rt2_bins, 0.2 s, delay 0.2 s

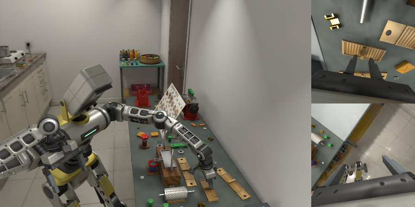R 295 -270 331, 29 0 -96, 0 -100 0, 110. L 655 257 51, 19 16 -97, -64 77 0, 34. Base. Camera 848 -631 911, -46 78 -43, 86 52 2

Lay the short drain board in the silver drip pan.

0 128 128 128 128 128 128 0 128 128 123 128 128 128 177 128 128 128
